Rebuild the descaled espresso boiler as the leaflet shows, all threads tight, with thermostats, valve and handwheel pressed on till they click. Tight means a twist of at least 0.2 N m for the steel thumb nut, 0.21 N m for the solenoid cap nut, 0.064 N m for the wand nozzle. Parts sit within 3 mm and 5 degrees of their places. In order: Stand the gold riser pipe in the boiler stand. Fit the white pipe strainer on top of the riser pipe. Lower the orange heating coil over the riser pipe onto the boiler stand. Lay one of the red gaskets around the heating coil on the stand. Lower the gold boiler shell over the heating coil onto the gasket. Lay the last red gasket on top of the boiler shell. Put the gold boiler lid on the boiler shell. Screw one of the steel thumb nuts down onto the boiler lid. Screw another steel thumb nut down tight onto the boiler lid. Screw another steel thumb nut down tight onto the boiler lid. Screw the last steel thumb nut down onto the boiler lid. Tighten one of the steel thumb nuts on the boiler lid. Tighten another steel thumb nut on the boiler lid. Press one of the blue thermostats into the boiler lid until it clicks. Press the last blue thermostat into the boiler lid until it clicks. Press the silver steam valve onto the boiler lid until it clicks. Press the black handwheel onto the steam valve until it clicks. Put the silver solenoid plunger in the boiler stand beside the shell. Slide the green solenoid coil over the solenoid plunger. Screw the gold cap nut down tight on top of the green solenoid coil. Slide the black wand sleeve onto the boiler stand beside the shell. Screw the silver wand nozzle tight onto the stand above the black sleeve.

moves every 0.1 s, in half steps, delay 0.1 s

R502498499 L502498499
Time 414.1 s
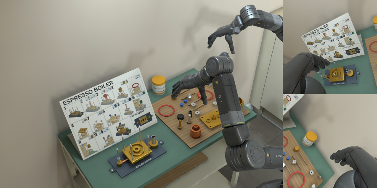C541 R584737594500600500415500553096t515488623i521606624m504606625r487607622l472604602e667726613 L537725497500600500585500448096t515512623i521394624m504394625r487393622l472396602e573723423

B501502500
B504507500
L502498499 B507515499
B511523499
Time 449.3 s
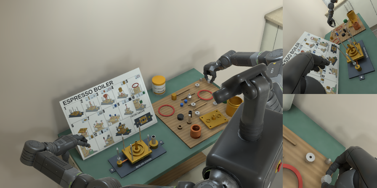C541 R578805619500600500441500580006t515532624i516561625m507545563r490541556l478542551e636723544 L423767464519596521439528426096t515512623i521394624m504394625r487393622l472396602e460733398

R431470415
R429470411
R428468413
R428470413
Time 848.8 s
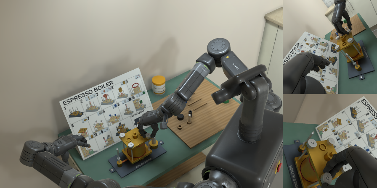C541 R494781501497600500408497538016t514532624i524563626m507562625r490543556l478542551e570710547 L423767464519596521439528426096t515512623i521394624m504394625r487393622l472396602e460733397

R498498499501626498500
R499498497501624498500e399494427
R499500497501624498500e405456416
R498498499501624498500e421458421
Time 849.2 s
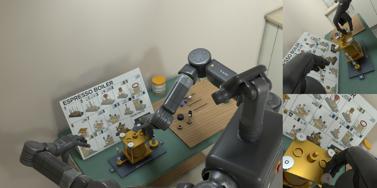C541 R493781500499600502470498595016t513531624i524562625m507562625r490543556l478542551e549713535 L423767464519596521439528426096t515512623i521394624m504394625r487393622l472396602e460733397

R500498500501624498500e441482434
R500498500499590497500t506519494i499492497m499493497e463494456
R500498500499544497500
R502498501498512499500
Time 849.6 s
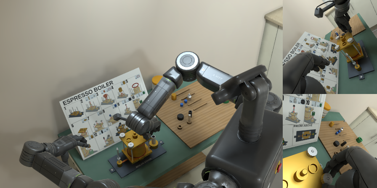C541 R493781500501600504547496588016t513532624i524563625m506562625r490543556l478542551e537706522 L422767463519596521439528426096t515512623i521394624m504394625r487393622l472396602e460733397

hold
hold
Rt504512497i499494499m500495498
R502498501500496500500t501503500i500499500m500499500
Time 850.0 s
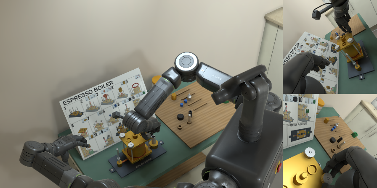C541 R493781500502600503551496586016t514532624i524563625m506562625r490543556l478542551e536706521 L423767464519596521439528426096t515512623i521394624m504394625r487393622l472396602e460733397

R502498501500484500500t500499500i500501500m500501500
R502498501498466499500t500499500i500501500m500501500
R504500500498434499500t500498500i500502500m500502500
R504500500498404499500t500498500i500503500m500502500e533468530
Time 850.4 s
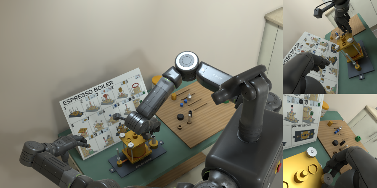C541 R493781500501600504541496591020t513530625i525564626m506564626r490543556l478542551e537705522 L422767464519596521439528426096t515512623i521394624m504394625r487393622l472396602e460733397

R506498501500388500500t500495500i500504500m500504500r500499502l500499501
R506498501500386500500t501496500i499502500r501496503l500500503e561468551
R506498501500384500500i499501500m501502500r500499505l500499504
R504498500500384500500r500499503l501497504e583476556
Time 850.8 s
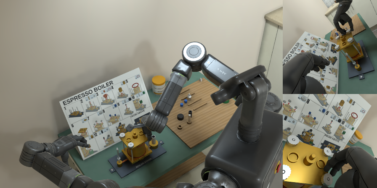C541 R493781501499600503468496595027t514525625i524567625m506568626r490541557l478541552e546699530 L422767464519596521439528426096t515512623i521394624m504394625r487393622l472396602e460733397

R503500502500384500500t501500500r500501505l501498505
R501498503497386501500e596486550
R502498504497386501500r500501503
R502496504499392502500m500501500r500500502l500500501e564470518
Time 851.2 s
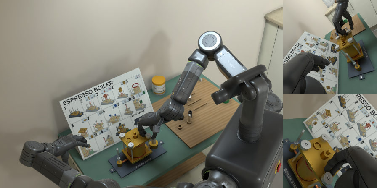C541 R494781501498600502409497541028t515525625i524568626m506568626r490541563l478539558e564695541 L423767464519596521439528426096t515512623i521394624m504394625r487393622l472396602e460733397

R501496503499422502500m500502500
R496496502499456502500
R498498499499476502500r500499501l501500501
R500498500500482500500
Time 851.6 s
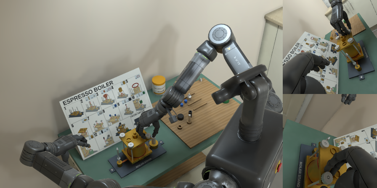C541 R494781501497600500401497485029t515525625i524568626m506569625r490541565l478539559e572689543 L423767464519596521439528426096t515512623i521394624m504394625r487393622l472396602e460733397

R502498501500482500500
R500498500500482500500
R501498498498482499500e485476482
R500498500500482500500e485478482
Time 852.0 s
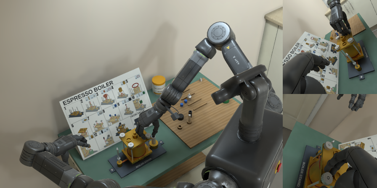C541 R494781501497600499404497471029t515525625i524568626m506569625r490540566l479539560e570684540 L423767464519596521439528426096t515512623i521394624m504394625r487393622l472396602e460733397

R502498501500482500500e492488491
R502498501500482500500e497504501
R499498497500482500500
R501500498500480500500
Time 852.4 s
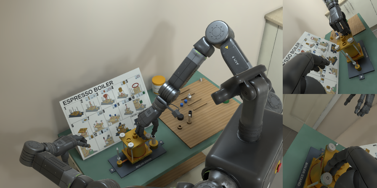C541 R493781501497600498409497460029t515525625i524568626m506569625r490540566l479539560e569682538 L422767464519596521439528426096t515512623i521394624m504394625r487393622l472396602e460733397

R503500499500468500500e543602554
R504498500500456500500e542622552
R503498502499448502500e527614534
R502496501501446503500e509594517
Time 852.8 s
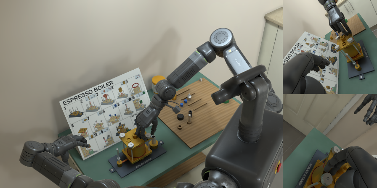C541 R493781501498600498419497441029t515525625i524568626m506569625r490540566l479539560e576699547 L423767464519596521439528426096t515512623i521394624m504394625r487393622l472396602e460733397

R501498498501432503500e485596503
R498498499500408500500e452586487
R498498499500388500500
R498496496500384500500
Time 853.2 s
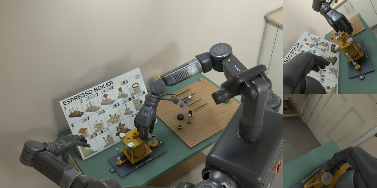C541 R494781501499600497457497410029t515525625i524568626m506569625r490540566l479539560e573719548 L423767464519596521439528426096t515512623i521394624m504394625r487393622l472396602e460733397

R500496496500382500500
R500498496500384500500e396500436
R499496497502408501500e419484445
R501498498502450501500t499500500
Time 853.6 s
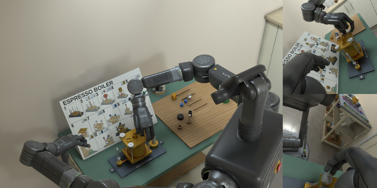C541 R493781501501600495537495407029t516525625i524568626m506569625r490540566l479539560e554723538 L422767464519596521439528426096t515512623i521394624m504394625r487393622l472396602e460733397

R502498501
hold
hold
hold
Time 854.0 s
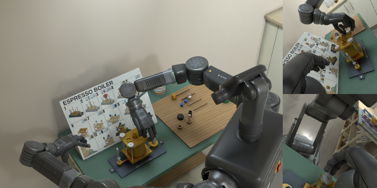C541 R493781501502600496556496417028t516526625i524568626m506569625r490540566l479539560e549722534 L423767464519596521439528426096t515512623i521394624m504394625r487393622l472396602e460733397

hold
Rt499499500
hold
Rt498498500
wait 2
Rt499504500i500494500m500495500
hold
R502500501500502500500t500505500i500494500m500495500
R502500501500504500500t500504500i500499500m500494500
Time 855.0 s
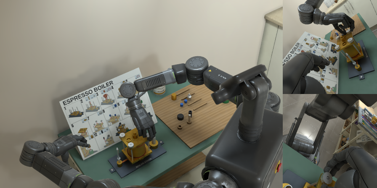C541 R493781501502600497556496417022t515529624i524565626m506565626r490540566l479539560e549722534 L422767464519596521439528426096t515512623i521394624m504394625r487393622l472396602e460733397

R502498501502508501500t501507498i499494498m500496498
R503498502502518501500t503524491i498485495m499488494r500500498l500500498
R503500502500554500500t505538481i496477491m499481490r500500497l500500497e542498531
R503498502500590500500t506538480m499481490r500500497l501500497
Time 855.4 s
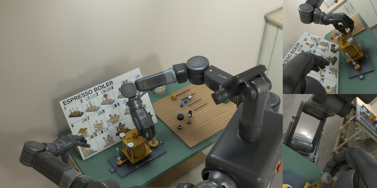C541 R493781501502600497550497414017t515532624i524563626m506563625r490540565l479539559e550722536 L422767464519596521439528426096t515512623i521394624m504394625r487393622l472396602e460733397

R504498500500610500500t505531486i496480492m499484493r500500497l501501497e595492556
R504498500500614500500t504529487i497480493m499485494r500500497
R504498500499610502500t505531486i496479492m499484493r500500497l500500498e590476540
R503498499499604502500t505530486i496481492m499485493r500500497l500500498e572458527
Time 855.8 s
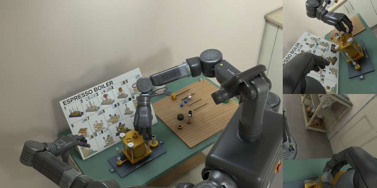C541 R493781501500600497483497402014t514533624i525562626m506562625r490540561l479540556e567720546 L423767464519596521439528426096t515512623i521394624m504394625r487393622l472396602e460733397

R503498499499588502500t505527489i495483494m499486494l500500498
R501498498500568500500t505524490i496484494m500488495r500501497l500501498e525448505
R500498500500556500500t505523491m501489496l500501498 Le502494501
R500498500500554500500t504520493i497486495m501491496e503454495
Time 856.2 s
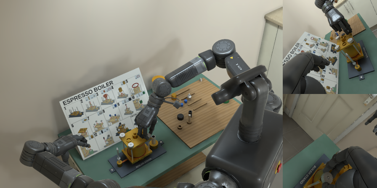C541 R494781501498600498428497431015t514533624i524563626m505561625r490540558l479540553e578711550 L423767464519596521439528426096t515512623i521394624m504394625r487393622l472396602e459734397

R503498499500554500500t503522492i497485495r499501499l500501499e508482498
R504500498500554500500l500501499e509514505 Le502506501
R503500499500556500500t502518494i498487496m500493497r499501499e509540508
R503498499500556500500t503517494i498488496r500502499e506556506 Le503494502
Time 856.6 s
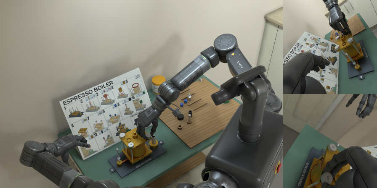C541 R494781501497600498407497462015t515532624i524563626m506562625r490541557l478541551e580706549 L423767464519596521439528426096t515512623i521394624m504394625r487393622l472396602e459734397

R503500499501570498500t503518494e493576501
R503500499503592499500t504521492i497486495m499491496
R501498498501584503500t503519493i497487495
R500498500501548503500t504523492i497484495m500490496
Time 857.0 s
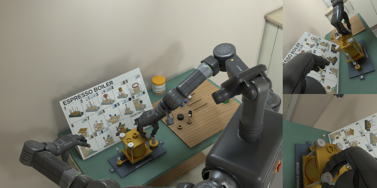C541 R494781501498600500401498511015t514532624i525563626m506562625r490543556l478542551e578719550 L423767464519596521439528426096t515512623i521394624m504394625r487393622l472396602e460733397

Rt504522492i497486495
Rt505525491i497485495m500490496
Rt505527489i496484494m499489495
R502498501500508500500t506530487i496483493m499488494
